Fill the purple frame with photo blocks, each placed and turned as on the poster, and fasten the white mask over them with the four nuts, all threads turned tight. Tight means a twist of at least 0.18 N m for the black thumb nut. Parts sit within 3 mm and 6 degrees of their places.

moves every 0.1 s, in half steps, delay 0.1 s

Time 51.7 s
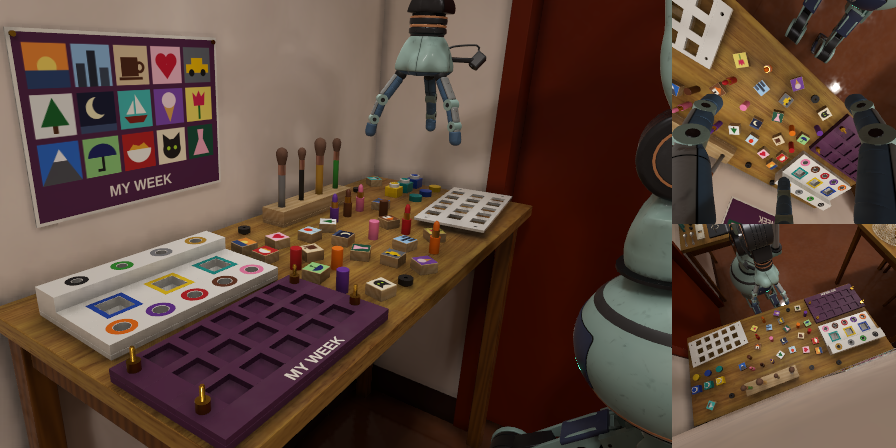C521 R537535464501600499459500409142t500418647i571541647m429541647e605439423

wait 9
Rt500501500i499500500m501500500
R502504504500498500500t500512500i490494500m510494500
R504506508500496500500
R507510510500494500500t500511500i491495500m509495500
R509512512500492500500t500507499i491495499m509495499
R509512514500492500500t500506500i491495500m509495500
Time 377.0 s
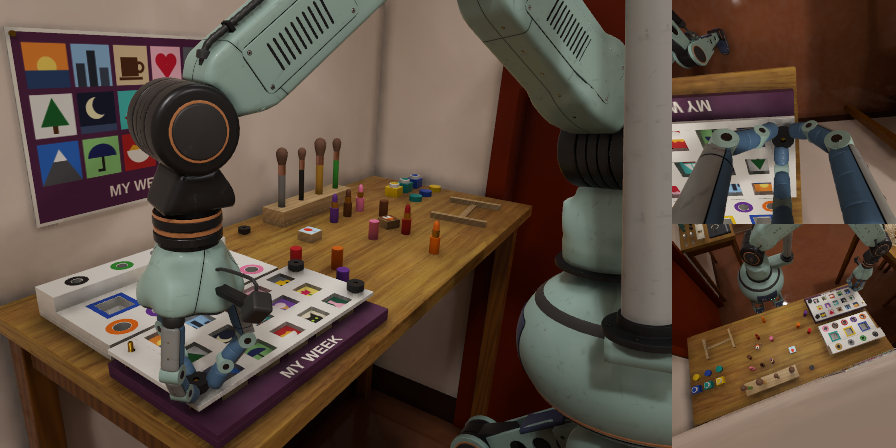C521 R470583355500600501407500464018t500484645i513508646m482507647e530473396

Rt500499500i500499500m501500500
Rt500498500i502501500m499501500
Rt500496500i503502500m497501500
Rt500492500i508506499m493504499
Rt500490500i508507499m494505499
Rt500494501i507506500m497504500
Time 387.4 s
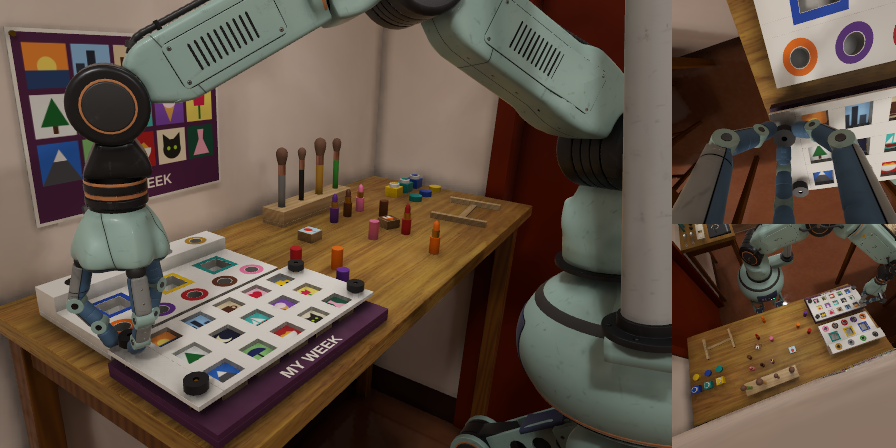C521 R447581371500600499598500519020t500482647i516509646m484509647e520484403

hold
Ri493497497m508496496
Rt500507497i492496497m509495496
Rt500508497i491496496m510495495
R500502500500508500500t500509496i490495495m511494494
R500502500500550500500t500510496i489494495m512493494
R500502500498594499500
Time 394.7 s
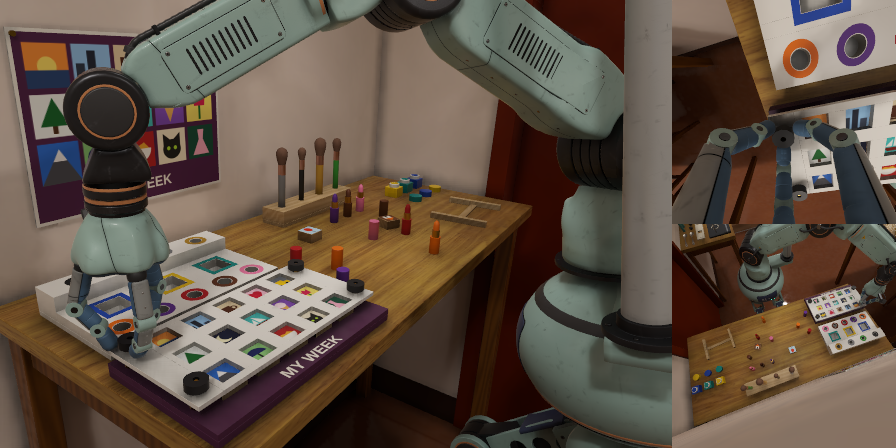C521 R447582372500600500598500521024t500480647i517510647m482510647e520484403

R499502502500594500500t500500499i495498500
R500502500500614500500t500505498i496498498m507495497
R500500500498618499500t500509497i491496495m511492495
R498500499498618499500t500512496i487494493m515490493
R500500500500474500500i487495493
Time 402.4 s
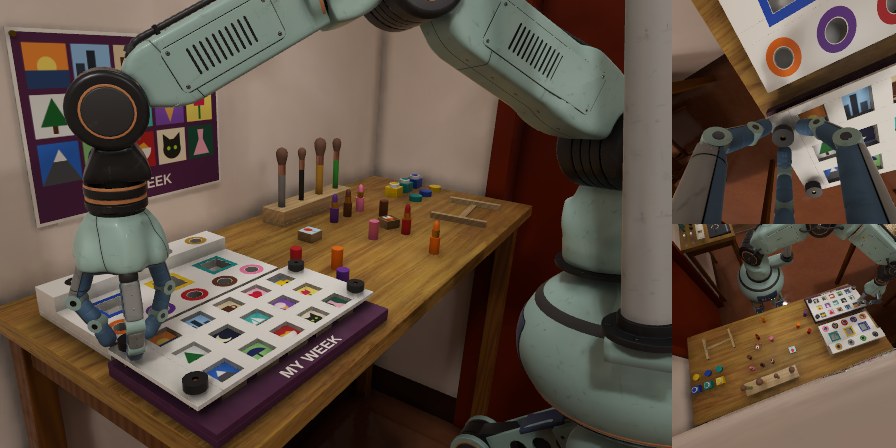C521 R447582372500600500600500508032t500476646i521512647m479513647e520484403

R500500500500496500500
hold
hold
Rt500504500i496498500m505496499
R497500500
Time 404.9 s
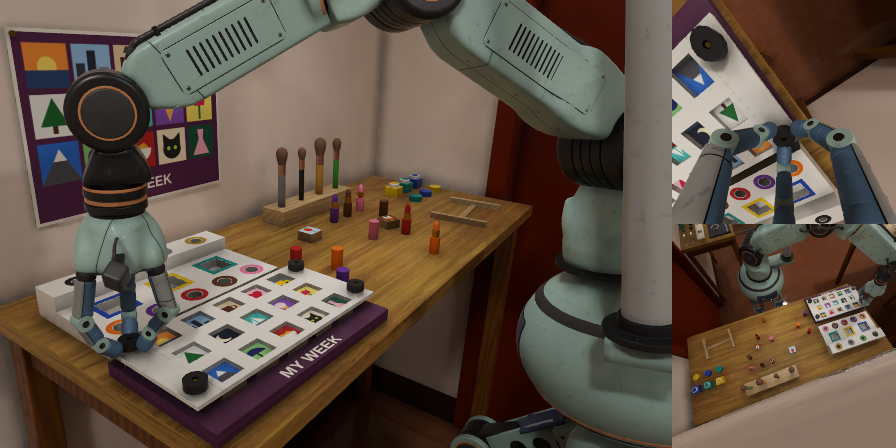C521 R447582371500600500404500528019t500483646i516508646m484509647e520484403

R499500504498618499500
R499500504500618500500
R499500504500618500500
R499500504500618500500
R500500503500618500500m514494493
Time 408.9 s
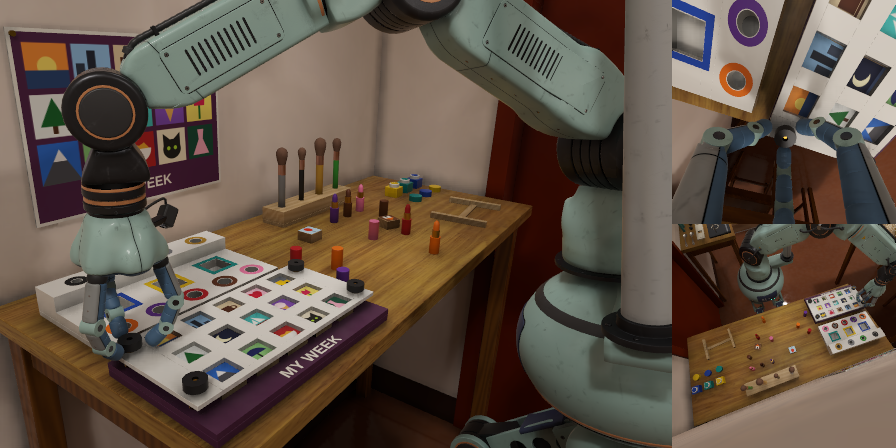C521 R446582372500600500579500439032t500476647i521512646m479512646e520485403

R500500500502382501500
R500500500502390501500
R500500500500434500500
R500500500500476500500
hold
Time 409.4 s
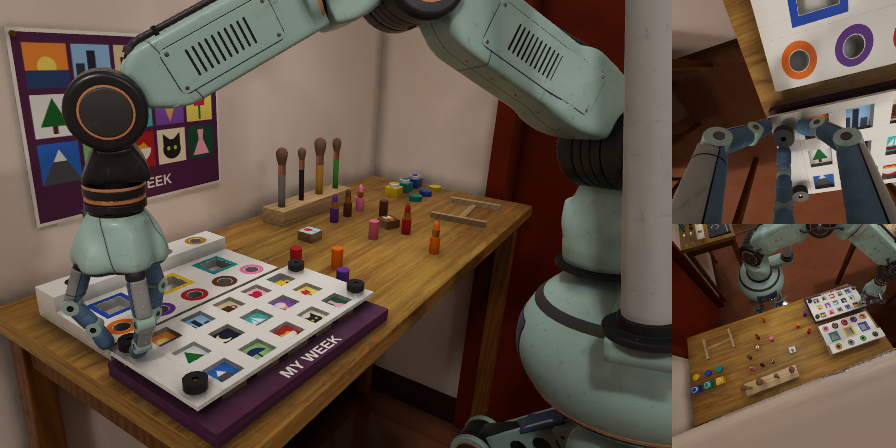C521 R446582372500600500598500520032t500476647i521512646m479512646e520485403

R500500500
Rt500505500i496498500m504498500
hold
Rt500505500i496498500
Rt500505500i496498500m500501500
Rt500501500i496498500
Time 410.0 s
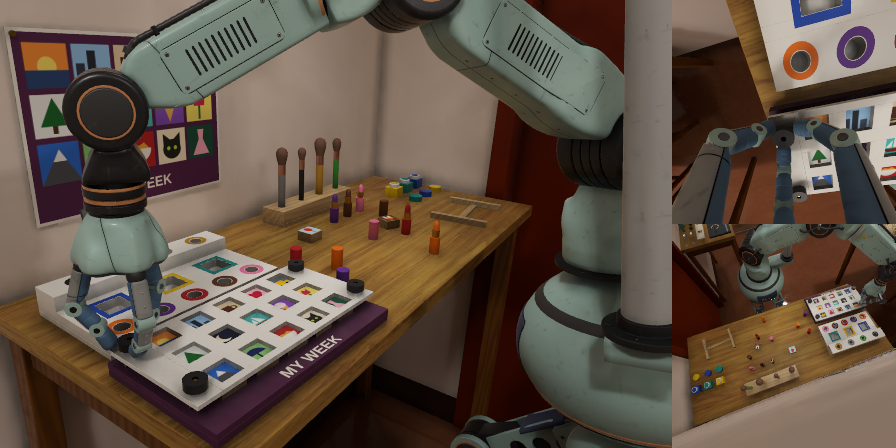C521 R446582372500600500598500521025t500480647i518510647m482511647e520485403

Ri496498500m499500500
Rt500499500i496497500
Rt500505498i497498498m504497498
Rt500508497i494496496m508496497
Rt500507498i496498497m506497498
Rt500507497i494497497m506496497
R500500500t500507497i493496496m507495497
R500500500500508500500t500508497i492495496m508495497
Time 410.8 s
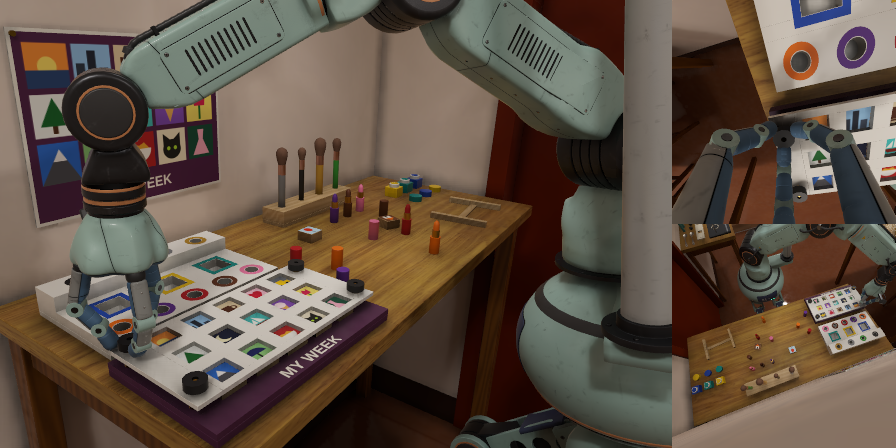C521 R446582372500600500598500521021t500482647i514509646m482510646e520485403

R500500500500550500500
R500500500498594499500t500507497
R500500500498614499500t500507497i491496496m507493496
R500500500500618500500t500508496i489495495m508492495
R498500499500620500500t500509496i488495494m509491495
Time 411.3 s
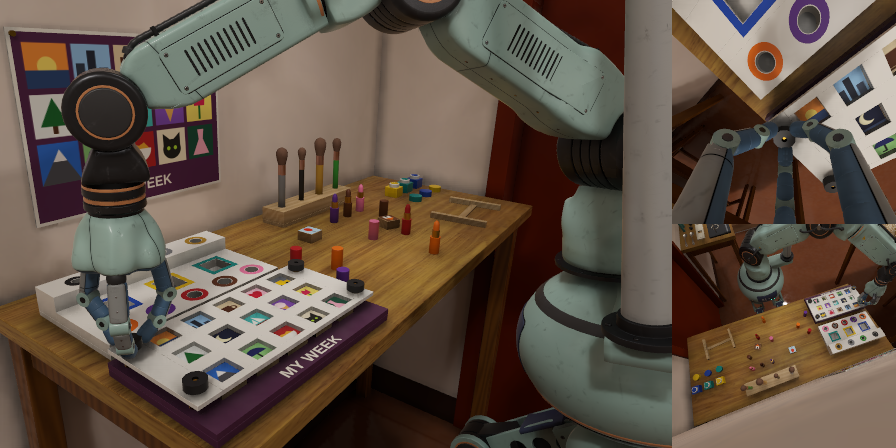C521 R446582372500600500593500463020t500483646i515508646m483512646e520485403

R498500499500618500500i487495494m509490495
R497500500498618499500
R497500500497618500500
R497500500499620502500m508490495
R496500499500618500500
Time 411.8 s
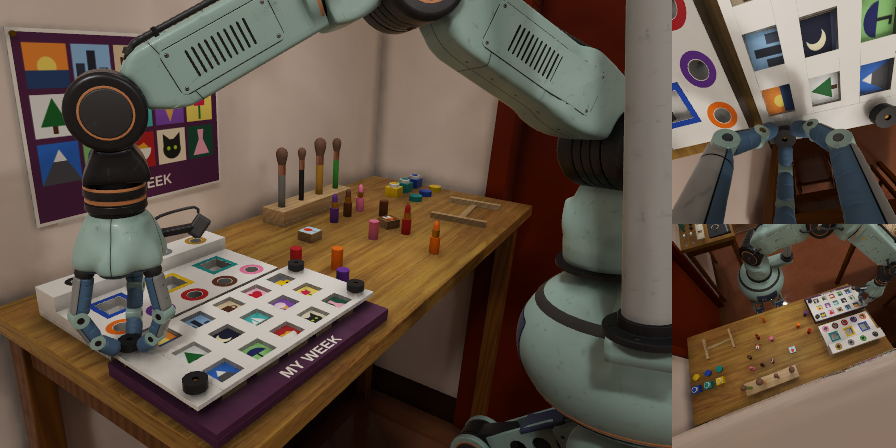C521 R447582372501600500507500400019t500484646i515507646m484511646e520485403

R494500501498618499500
R496500502499620502500i486496493m507490495
R496500502500618500500
R496500502498616499500i485497493m506490495
R495500503499620502500
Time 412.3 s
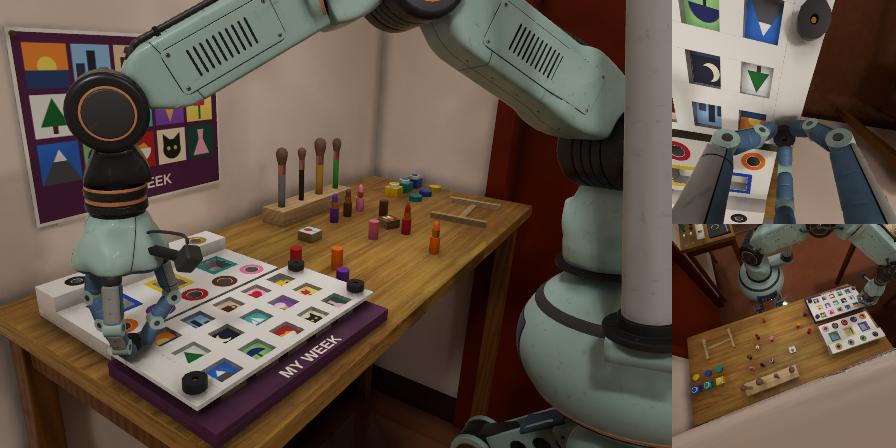C521 R447582372500600500413500451019t500483647i516507646m484510646e520485403

R496500505499620502500
R497500503500618500500
R499500504498618499500
R499500504500618500500
R501500506500618500500
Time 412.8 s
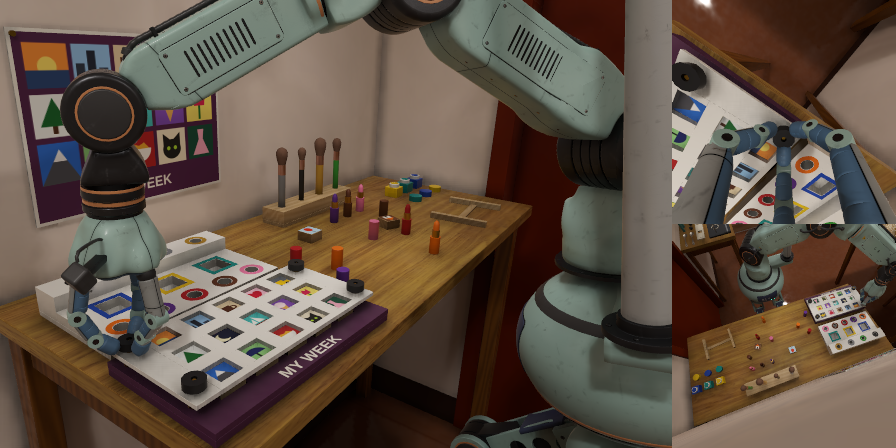C521 R446582371500600500418500558019t500483647i514507646m483510646e520485403

R502500504500618500500
R502500504500618500500
R502500504500618500500
R503500503498618499500
R503500503498618499500
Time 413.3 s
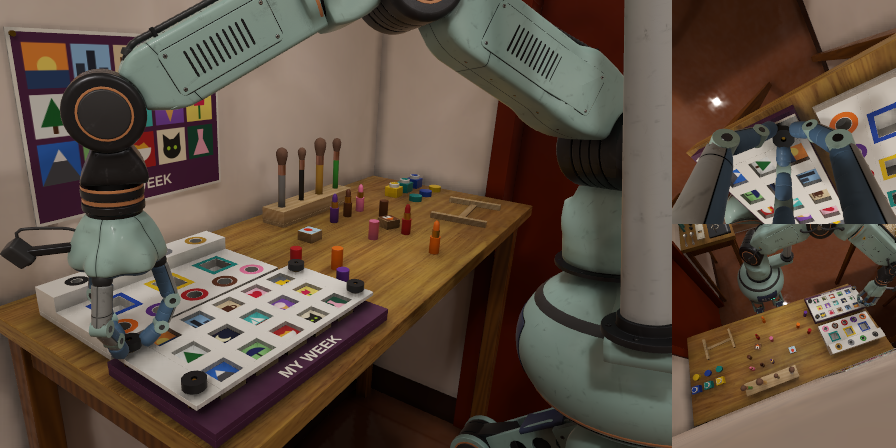C521 R446582372500600500516500599019t500483647i514507646m483509646e519485403

R502500501500610500500
R503500500500568500500t501510495i487497494m508491495
R503500500500524500500
hold
hold
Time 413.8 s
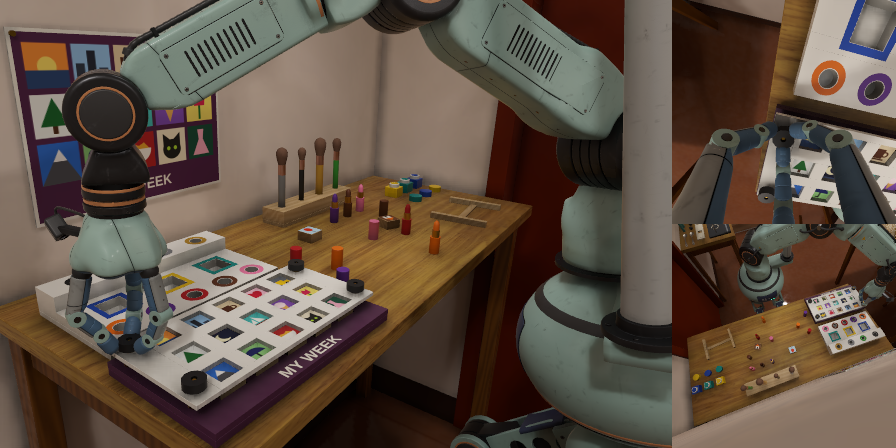C521 R446582372500600500580500561019t500483646i514508646m482509646e520485403

R504498498t501508497i491497496m507493497
R505498497500490500500t500503499i497499499m502498499
R505498497500448500500t500499500i501501500m499501500
R504498498501404498500t500497500i502502500m497502500
R504500498503384500500t500496499i503502499m496503500
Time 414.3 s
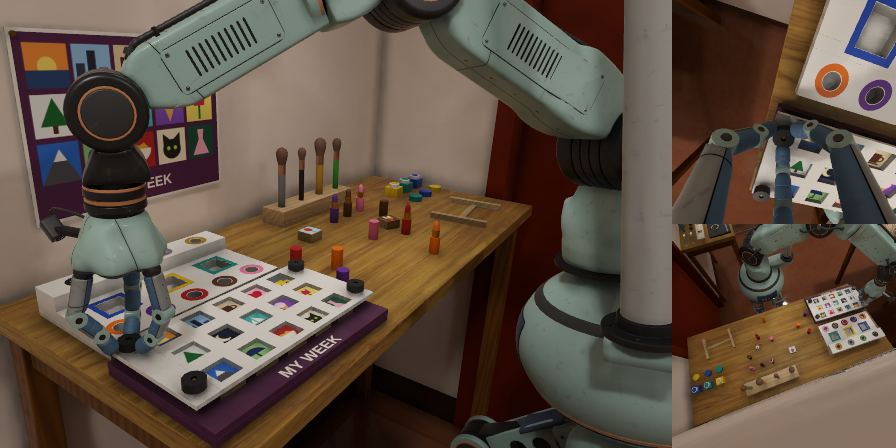C521 R446582372499600500569501572022t500481647i515509646m481509646e520484403

R501500498502380501500m497502500
R498500499500382500500m500499500
R500500500500382500500m501499500
R500500500502382501500
R500500500502382501500
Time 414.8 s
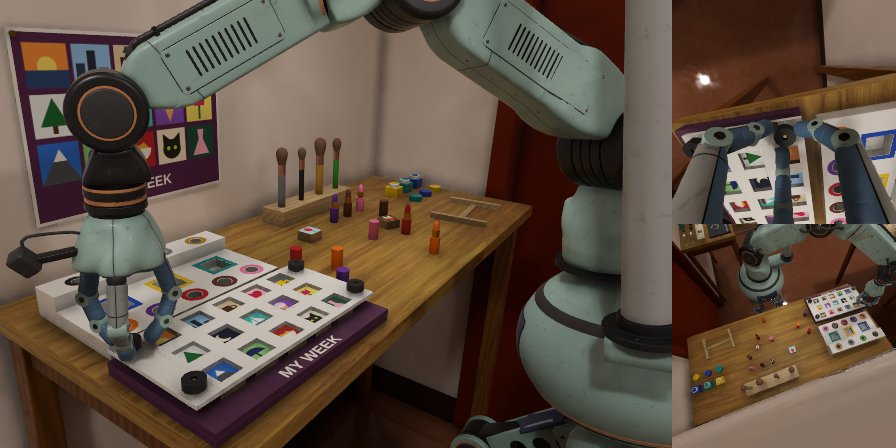C521 R447582372500600500465500594029t500477646i518511646m479510646e520484403

R500500500501382498500t500499500i502500500
R499500502501382498500i502501501m500501501
R500500500500384500500i502501501
R500500500502382501500t500499501i502501501m500502501
R500500500502382501500m500501500
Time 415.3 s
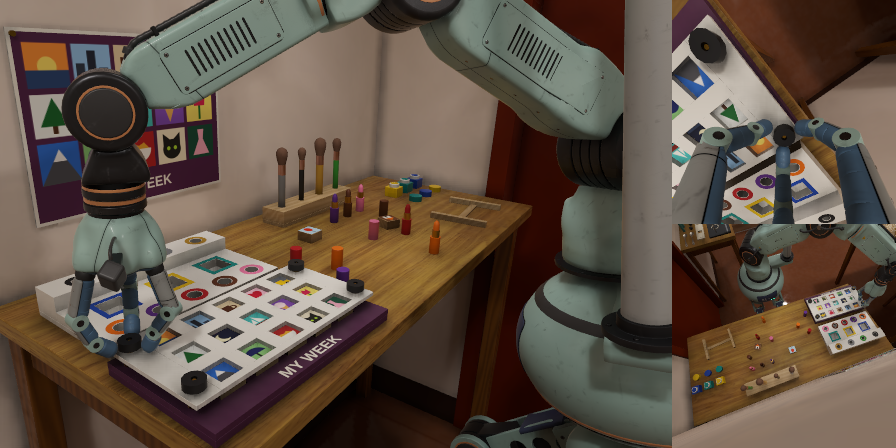C521 R447582372500600500400500509030t500476646i520512646m479511647e520485403

R500500500500382500500
R500500500500382500500
R500500500502382501500
R500500500502382501500
R500500500503382500500
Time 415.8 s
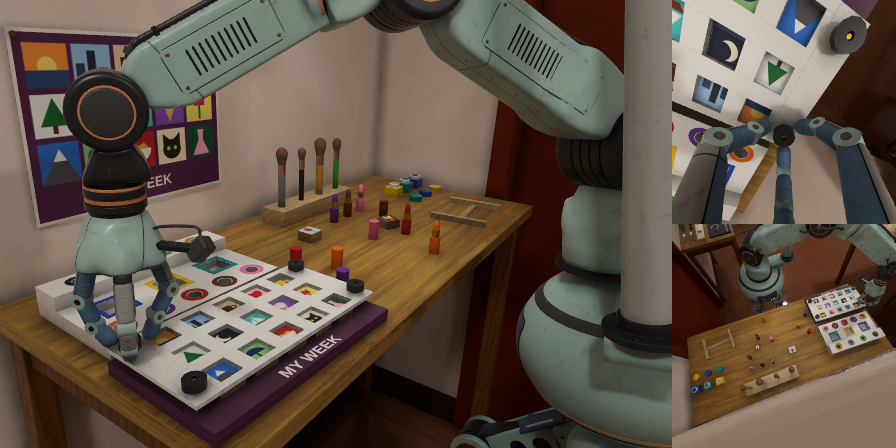C521 R447582372500600500448500415032t500476647i521512647m479512647e520484403

R500500500503384500500
R500500500500382500500
R500500500500382500500
R500500500502382501500
R500500500502382501500
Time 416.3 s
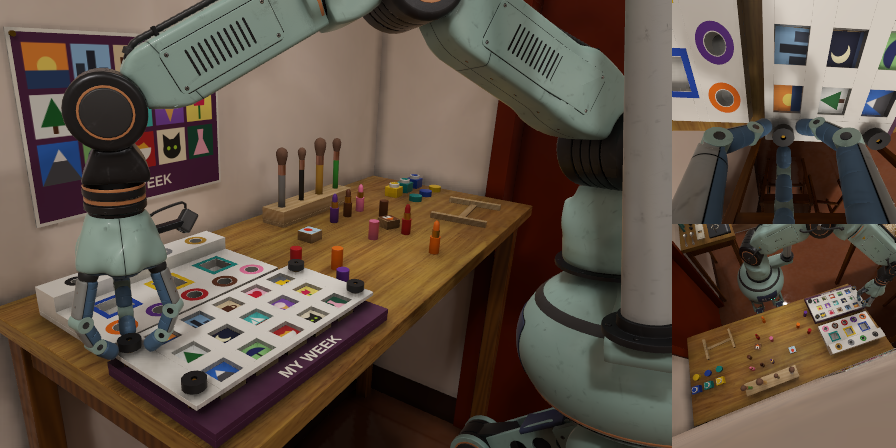C521 R447582372500600500555500416032t500476647i521512647m479512647e520485403

R500500500502382501500
R500500500500384500500
R500500500500392500500
R500500500502432501500
hold
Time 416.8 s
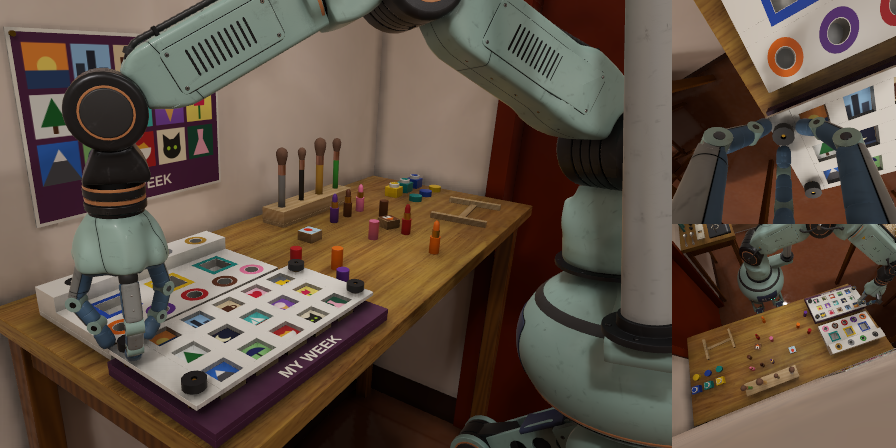C521 R447582372500600500599500510032t500476647i521512647m479512647e520485403

R500500500500496500500
hold
hold
R499500502t500506500i496498500m505498500
R497500503
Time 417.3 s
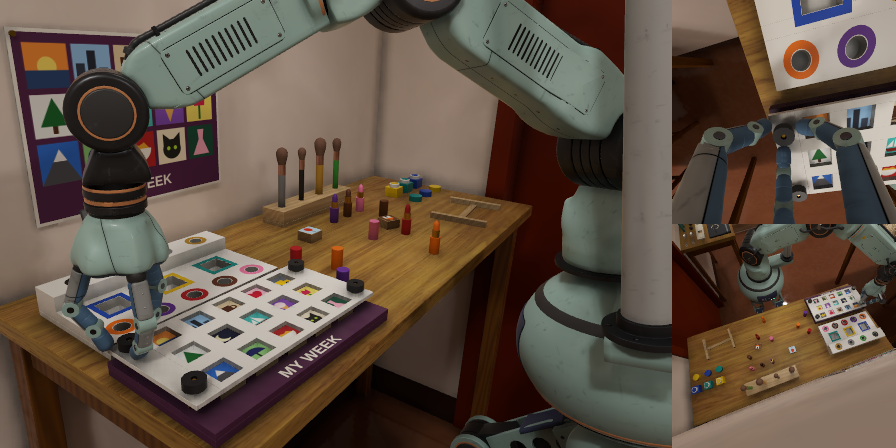C521 R447582372500600500598500521032t500476647i521512647m479512647e520485403

R497500503t500506500i496497500m505497500
R499500502500508500500t500506500i496497500m502498500
R499500502500542500500t500504499i496497500m501499499
R500500500500578500500t500501499i495498500
R500500500498594499500t500506497i494497497m508495496
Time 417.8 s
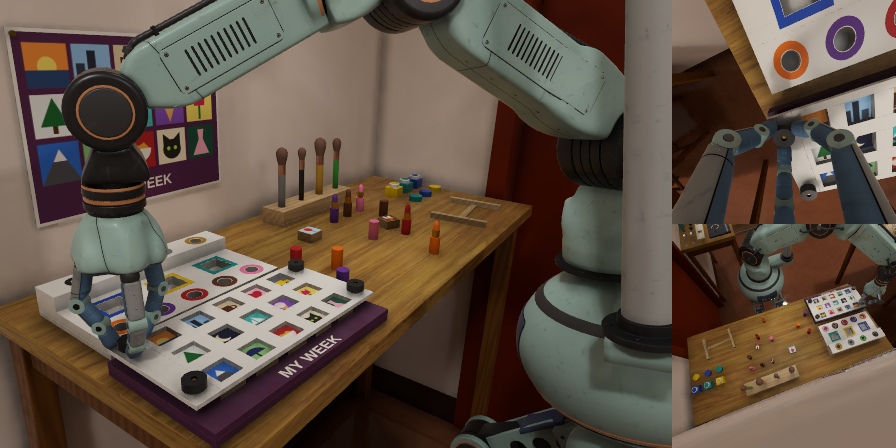C521 R446582372500600500600500499022t500482647i516509647m482511647e520485403

R500500500498596499500t500514493i484491490m518488490
R500500500500596500500t500522489i476486483m526483483
R500500500500596500500t500522488i474485482m527482482
R499498502500598500500
R499498502500596500500
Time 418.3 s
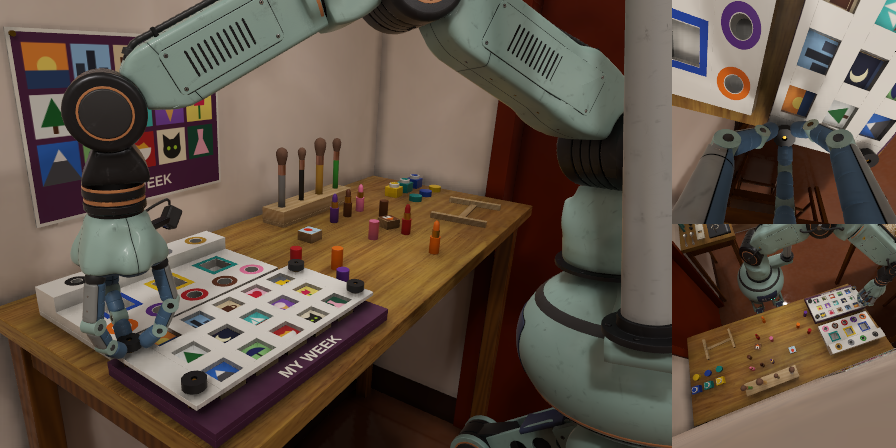C521 R446582372500600500560500420018t500484646i515508646m484511646e520485403

R499498502497596500500
R499498502497596500500i474486482
R499498502500586500500
R497498500500572500500
R497498500500566500500
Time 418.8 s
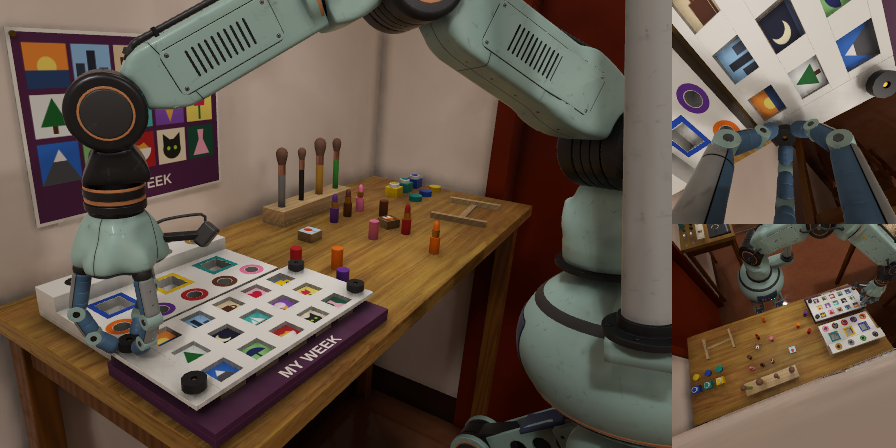C521 R446582372500600500479500402018t500484646i516508646m485511646e520485403

R499498502500566500500i473487482m524482483
R499498502500564500500
R497498500499564502500
R497498500499566502500
R499498502498566499500i472487481m523482483
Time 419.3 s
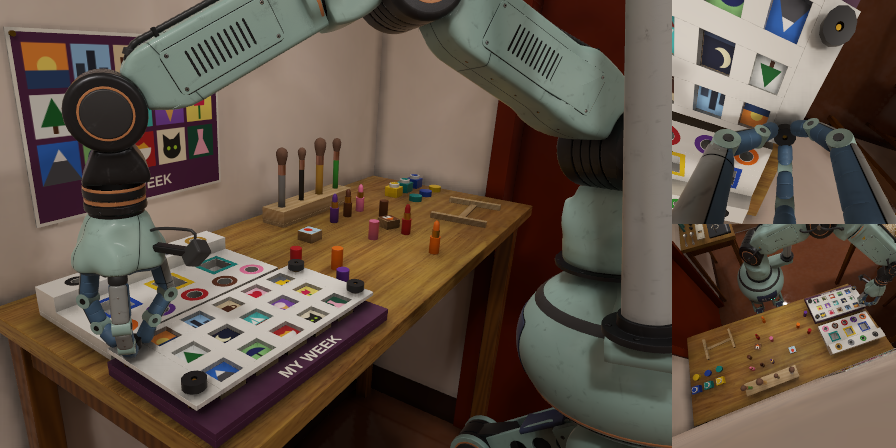C521 R447582372500600500426500433018t500484646i516508646m485510646e520485403

R496498502498564499500
R496498502499564502500
R499498502499566502500
R499498502500566500500
R499498502500566500500
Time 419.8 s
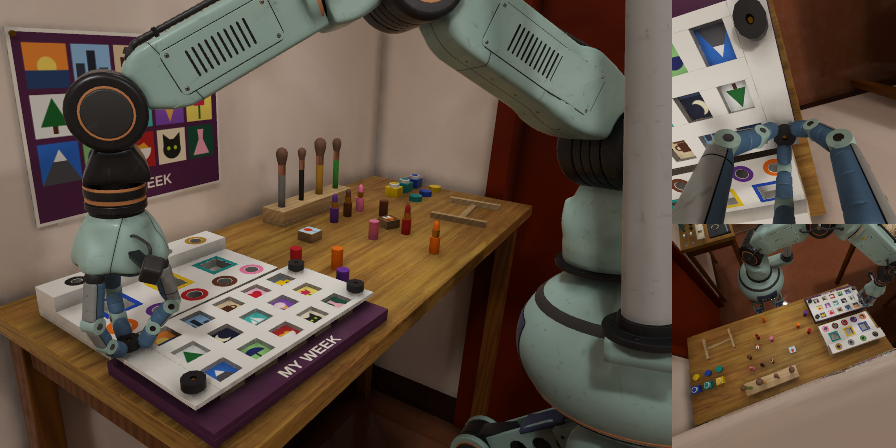C521 R446582372500600500401500489018t500484646i516508646m485509646e520485403

R499498502500564500500
R497498500500564500500
R497498500499562502500i470490481m522483485
R497498500499548502500
R496498502500532500500t501522488i468493480m519480485
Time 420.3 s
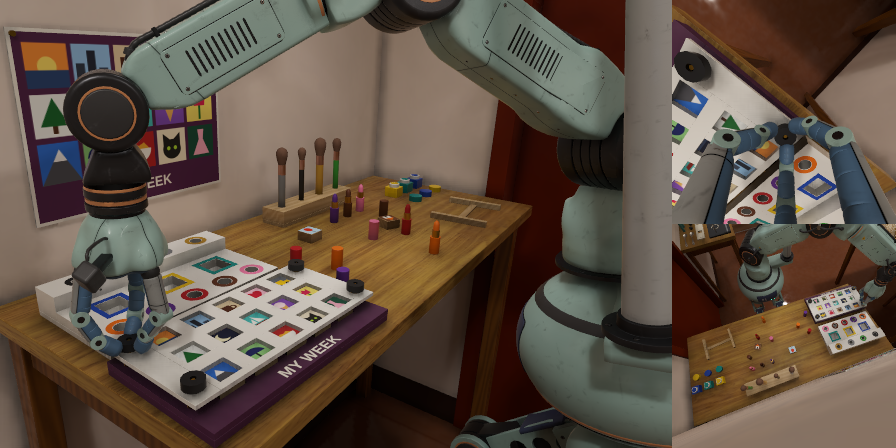C521 R447582372500600500411500546018t500484646i518504646m488512646e520485403

R497498500500524500500t501521488i469494481m519478484
R499498502499522502500
R500496500500522500500t501521488i469497482m519475483
R500500500500500500500
Rt501520489i468498482m518473483
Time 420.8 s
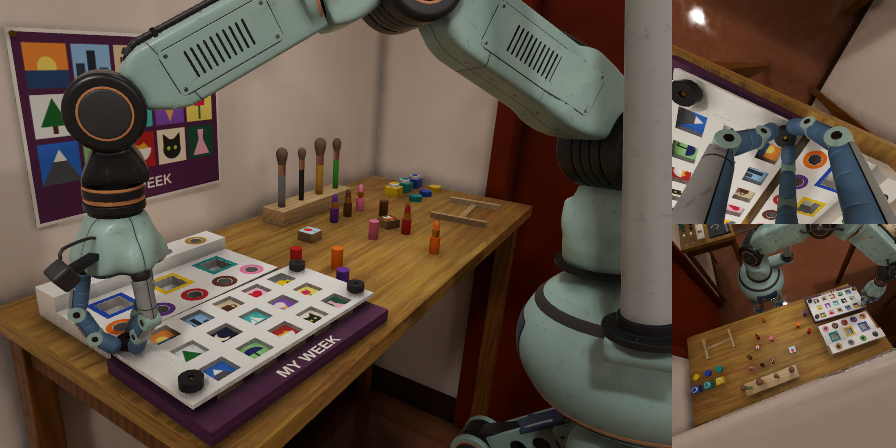C521 R446583372500600500422500563017t500485646i516502645m488514646e519485403

hold
Rt501520489i468499482m518472482
hold
Rt501520489i468500482m518471482
R500500500500506500500
R500500500500516500500t501520490i468501482m518470482
R502500501500522500500t501520490
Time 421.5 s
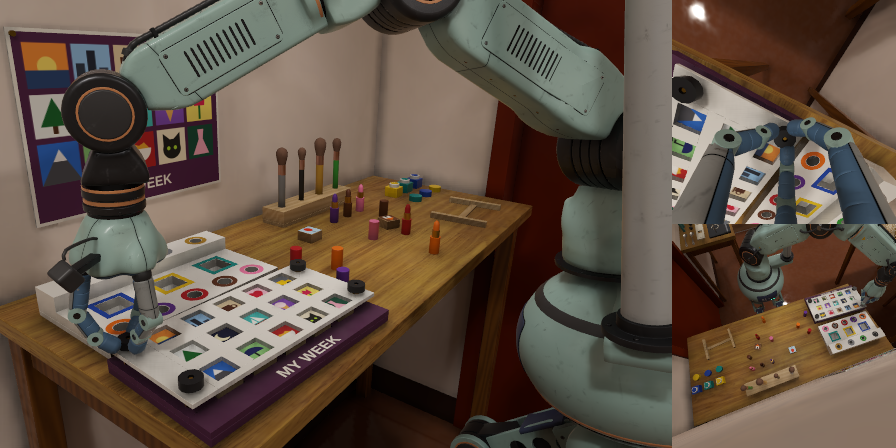C521 R446583372500600500421500561017t500485646i515504645m486513646e519485403

R502500501497524500500t501519489
R500500500497520500500t501519489i467501481
R500500500500514500500t501519489m519470480
R500500500500494500500t501519490i467502482m519470481
Rt502518490
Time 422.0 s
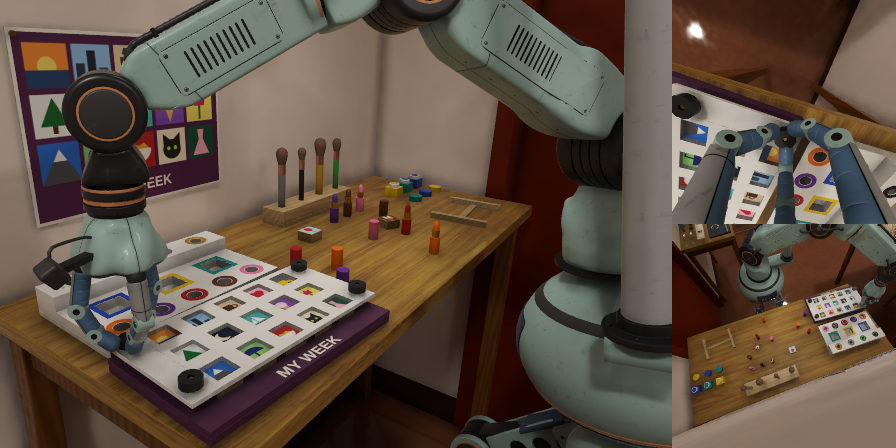C521 R446583372500600500432500573017t500486646i515505645m484512647e519485403

Rt501518490i468501482
Rt501518490
Rt501518490m523474480
hold
hold
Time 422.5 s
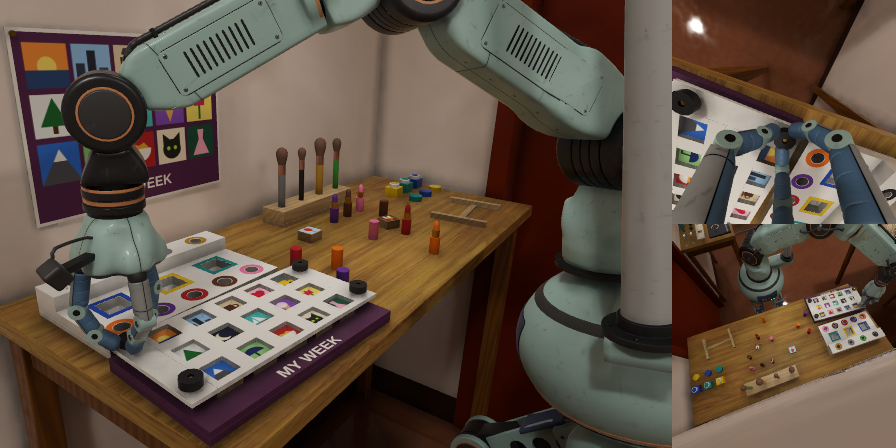C521 R446583372500600500428500569017t500486646i513507645m480509647e519485403

Rt501517490i470499482m525475480
hold
Rt501510495i484495491m516487491
Rt500501500i498500500m502498500
Rt500498500i501501500m498501500
Rt500496500i503503500m496501500
R500500500500502500500t500489500i507506500m493503499
Rt500477500i520513500m483510498
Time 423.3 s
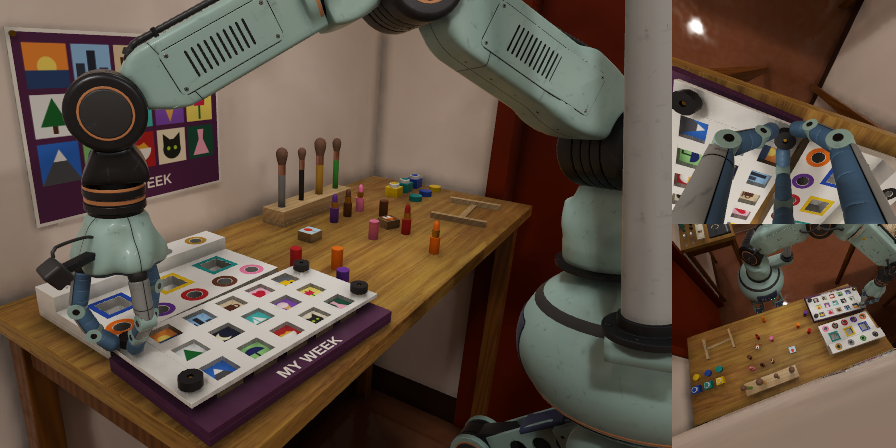C521 R446582372500600500429500570022t500484646i515508646m478511648e519485403

Rt500480501i517510501m487509499
Ri512507500m493506499
Rt500496500i504502500m500502500
Rm502500500
hold
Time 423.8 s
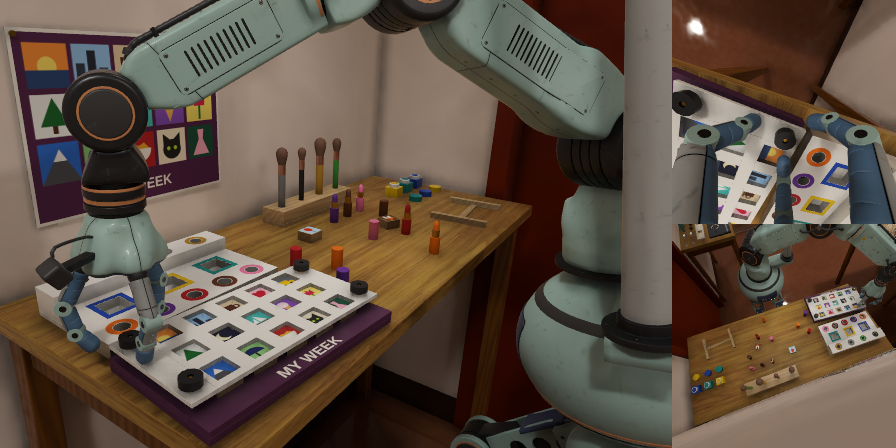C521 R446582372500600500429500570060t500462647i533519646m466519646e519485403

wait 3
R500486500
R500460500
R500434500
R500418500
R503416500
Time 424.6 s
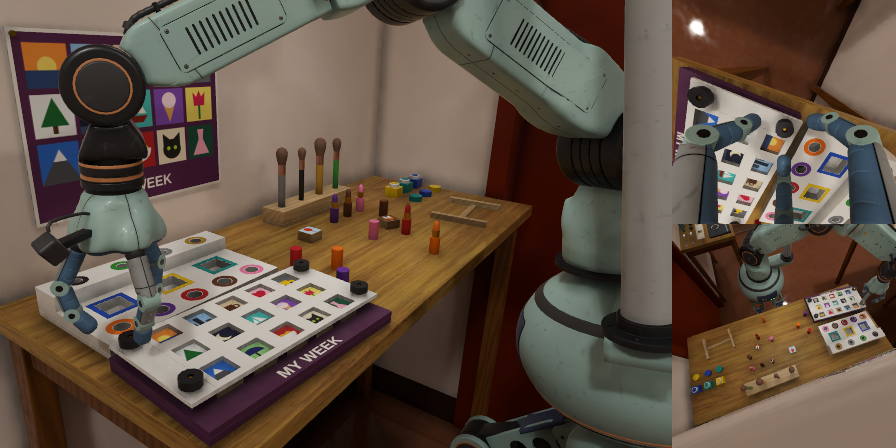C521 R446574372500600500429500570059t500462646i533519646m467519646e521482404

R500420500
R500436500
R500462500
R500482500
R500494500
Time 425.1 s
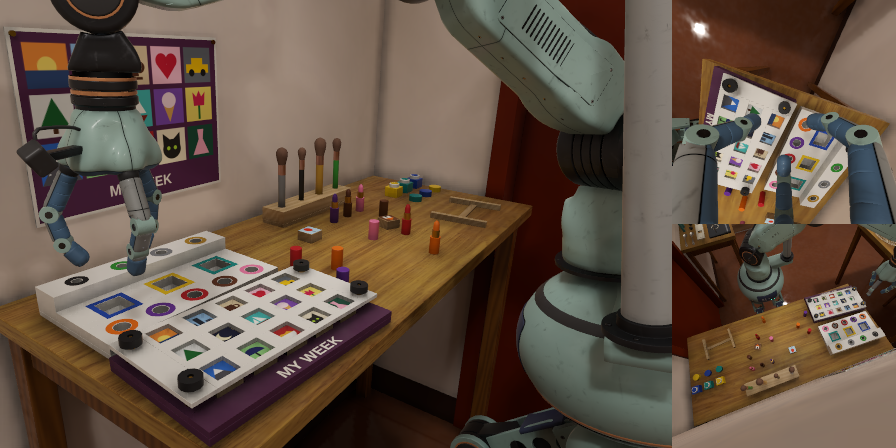C521 R446556372500600500429500570059t500462646i533519646m467519646e525476405

hold
hold
R500500500
hold
hold
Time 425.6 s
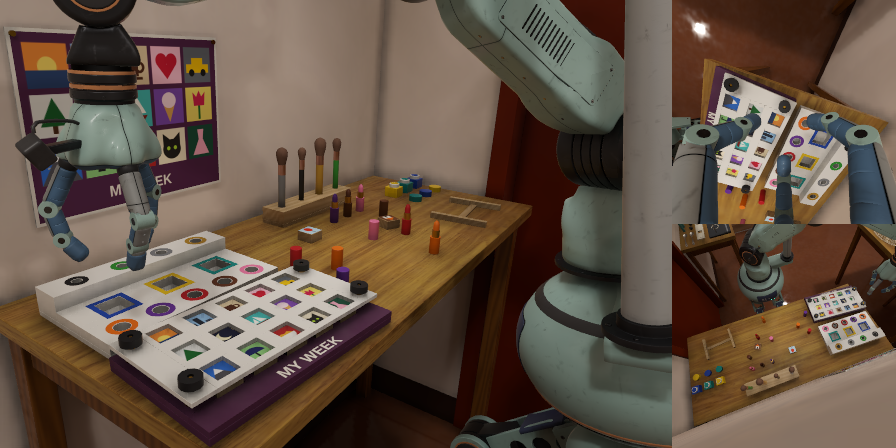C521 R446555372500600500429500570059t500462646i533519646m467519646e525476405

hold
hold
hold
hold
hold
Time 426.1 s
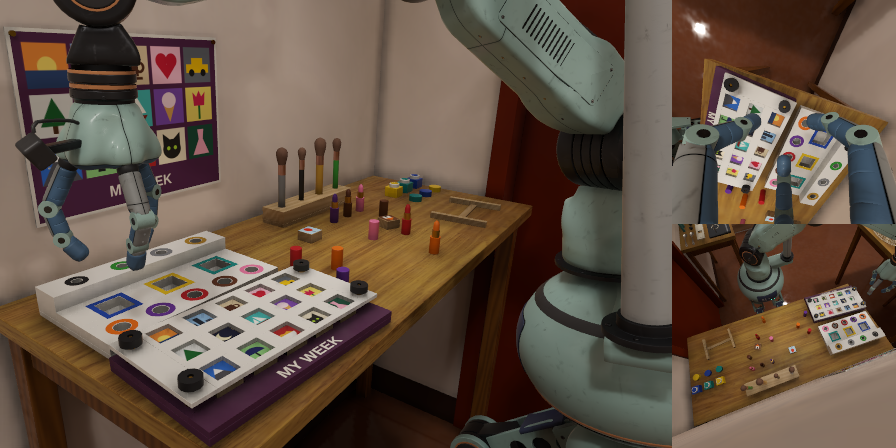C521 R446555372500600500429500570059t500462646i533519646m467519646e525476405

done
